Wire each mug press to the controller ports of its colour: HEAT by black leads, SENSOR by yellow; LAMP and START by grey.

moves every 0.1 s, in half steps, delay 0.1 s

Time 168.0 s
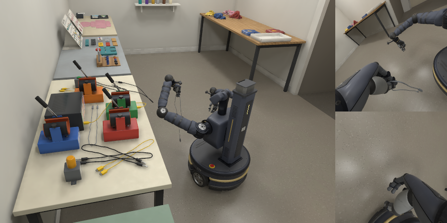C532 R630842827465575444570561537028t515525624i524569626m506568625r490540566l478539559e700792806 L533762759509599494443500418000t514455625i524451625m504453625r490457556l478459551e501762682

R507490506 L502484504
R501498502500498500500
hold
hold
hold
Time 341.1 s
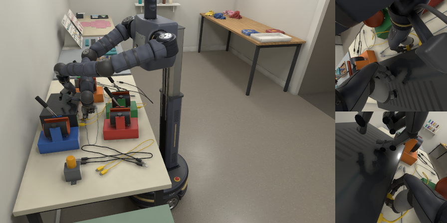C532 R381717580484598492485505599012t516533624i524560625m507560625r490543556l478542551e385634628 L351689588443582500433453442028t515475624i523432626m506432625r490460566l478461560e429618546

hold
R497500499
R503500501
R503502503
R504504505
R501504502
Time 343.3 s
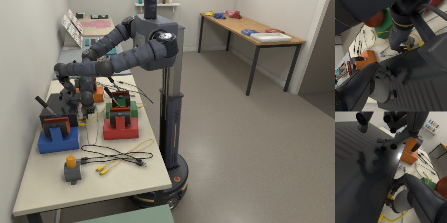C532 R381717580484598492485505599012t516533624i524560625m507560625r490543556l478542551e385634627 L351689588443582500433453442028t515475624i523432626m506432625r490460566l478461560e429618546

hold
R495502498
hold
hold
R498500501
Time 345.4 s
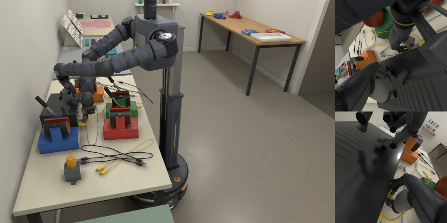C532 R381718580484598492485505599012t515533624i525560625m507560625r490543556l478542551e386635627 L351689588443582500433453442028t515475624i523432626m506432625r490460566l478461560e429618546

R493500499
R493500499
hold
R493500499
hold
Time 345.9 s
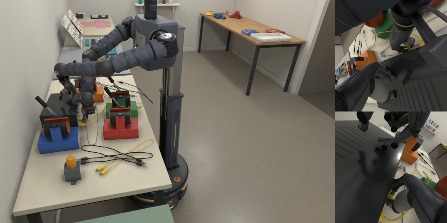C532 R381718580484598492485505599012t515533624i524561625m507560625r490543556l478542551e386635627 L351689588443582500433453442028t515475624i523432626m506432625r490460566l478461560e429618546

hold
R497500499
R502498499
R503498501
R503496503
R501496502
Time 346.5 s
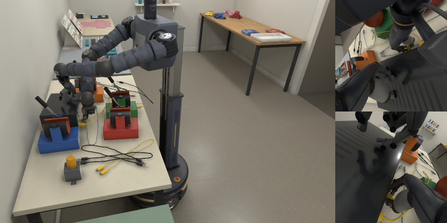C532 R381718580484598492485505599012t516533624i524561626m507560625r490543556l478542551e386635627 L351689588443582500433453442028t515475624i523432626m506432625r490460566l478461560e429618546

R498498501
R496500500
R493500499
R493500499
hold
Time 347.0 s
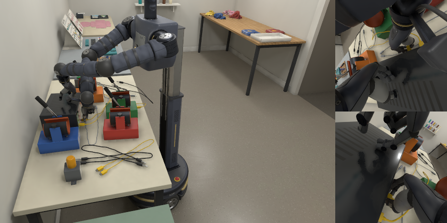C532 R381717580484598492485506599012t516533624i524561626m507560625r490543556l478542551e385634628 L351689588443582500433453442028t515475624i523432626m506432625r490460566l478461560e429618546

hold
R490500498 L500510500
R488500497 L500516500
R488500497 L499514498
Ri498486495 Li501496500
Li501494501
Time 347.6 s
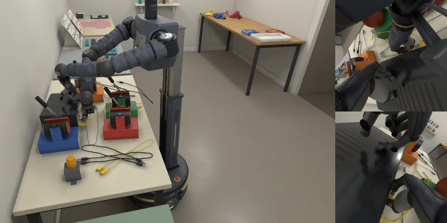C532 R380717580484598492485505599012t516533624i524561626m507560625r490543556l478542551e385634627 L352690589443582500433453442026t515475624i523436625m506432625r490460566l478461560e429619546

L494508496i502493501
Li502492502
R489502496 Li502491502
Li502491502
R486502493 L496510495i502490502
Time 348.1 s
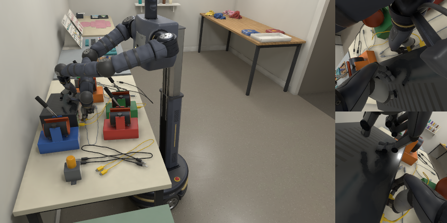C532 R380717580485599492485505599012t515533624i525560625m507560625r490543556l478542551e385634627 L352690589443582500433453442026t515475624i523436624m506432625r490460566l478461560e429619546

R482502493 L496514495i502489502
R482502493 Li502489503
Li502487503
Li502486503
Li502485503
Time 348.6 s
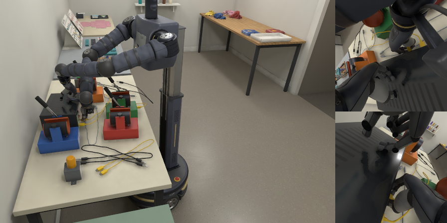C532 R380717580485599493485505599012t515533624i525561626m507560625r490543556l478542551e386634627 L352690589442582500433453442026t515475624i523436624m506432625r490460566l478461560e429619547

Li502484503
Li502483503
R482502493
R479502492 L494518496i503482502
R476502491 L494520496i503481502
R476502491t504530487i496485494m498486494 L494522496
R476502491499500503500 Li503480503
Li504478503
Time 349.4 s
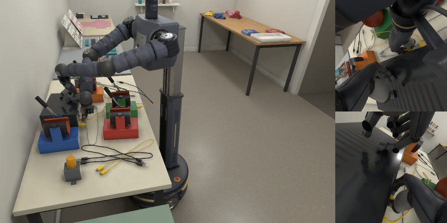C532 R380717580485599493486505599012t514533624i525561626m506560625r490543556l478542551e386634627 L352690589442582500433453442026t515475624i523436624m506432625r490460566l478461560e429620547

Li504477503
Li504476503
hold
Li504475503
R478504490 Li504474502
R474504490 L496524495i504474502
L496526495i504473502
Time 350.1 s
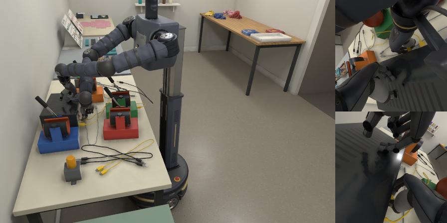C532 R379717579485599493486505599012t512534624i523561625m505561625r490543556l478542551e386634626 L352690589442582500433453442026t515475624i523435625m506432625r490460566l478461560e429619547

Li505472502
Li505471502
hold
Li505470502
Li505469502
Rt507532485i498482493m501484492
R476504495489500500500t508539479i497478490m500480489 Li505468501
R476504500482500499500t508540478i497477490
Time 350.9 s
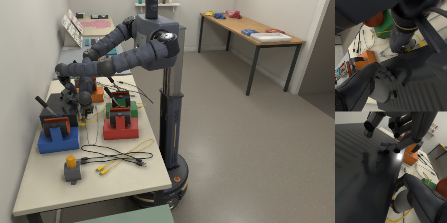C532 R379717580485598491486507599012t512534623i523561625m508561625r490543556l478542551e385634627 L352690589442581500434452442026t515475624i523435625m506432625r490460566l478461560e429619547

R477502497494500501500t509540478 Li506467500
R478502490511498504500m494480490
R481502482519498505500e535512461 Li506466501
R485502480519498505500e541520463 Li505466501
R485504485503498503500
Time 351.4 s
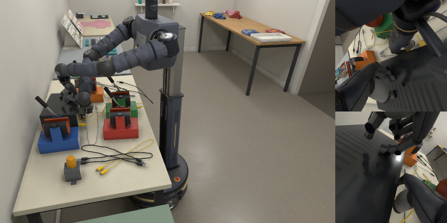C532 R378717580484599498486500599009t507537622i524560625m511563625r490543556l478542551e387635626 L351690589442582500433452442026t515475624i524434624m506432625r490460566l478461560e429619547

R484504489487498499500
R483502492485498500500
R484502489e489490505
hold
Li505466500
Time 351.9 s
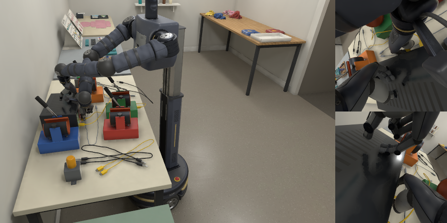C532 R378717580484599494486504599009t507538622i525560625m511564626r490543556l478542551e386635627 L351690589442582500433452442027t515475624i523434624m506432625r490460566l478461560e429619547

Rt512534482i496480491 L497526497
R492504491t512532484i496481492m494479490 L497518497
R499504494t511530486i496482493m494480491 L497508497
R507502495t511529486i495483493 L499502498
R514502496t511528487i496484493m496481491 L503498501
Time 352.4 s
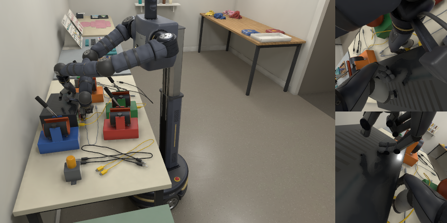C532 R378717580484598494486504599010t508537622i525560625m509564626r490543556l478542551e386636628 L350689588442582499433452442029t515475624i524429625m506432625r490460566l478461560e429619546

R521500498497500499500t510528488m497482492 L506494504i504474500
R528500499 L509494505i504478500
R527500501t507528488i498484494m497484493 L508498503i503484500
R519500503t507529487 Li502491500
R510502502 Li501496500
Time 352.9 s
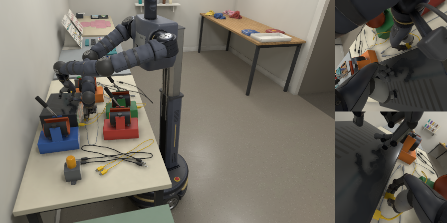C532 R384717580484598492486505599011t508535623i524560625m507563626r490543556l478542551e386636628 L351687588442582500433453442036t515475624i526414627m506432625r490460566l478461560e429617545

Rt507528488i497486495 Li500500499
Li499503500
Li499505500
Li499508500
Li499510499
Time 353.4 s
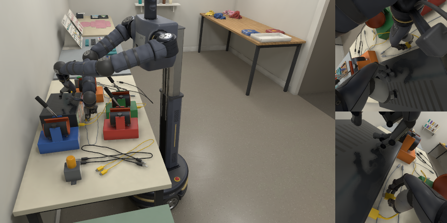C532 R384717580484598492486505599011t507536623i524560625m506563626r490543556l478542551e386637628 L351687588443582500433453442033t515475624i525420627m506432625r490460566l478461560e429618545

Li499510499
Rt507528488 Li499508499
hold
L503498501
hold
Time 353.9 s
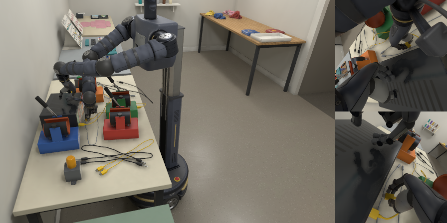C532 R384717580484598492486505599010t506536622i523559625m506563626r490543556l478542551e386636628 L351687589443582500433453442028t515475624i524431626m506432625r490460566l478461560e429618545

L500500500
hold
Rt507527489
R501502508502496499500
R503504523503490497500
R507506536503484497500
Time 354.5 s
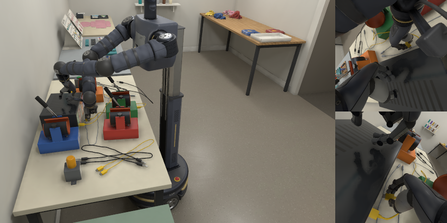C532 R384717582485599493484505599010t504536622i523558625m506563626r490543556l478542551e385637630 L351687588443582500433453442028t515475624i524432626m506432625r490460566l478461560e429617545

R507508541503482497500t508528488m499481491
R509512540505480496500
R509518535507480497500i499492497m500479490
R512524528506482498500
R511528515506484498500
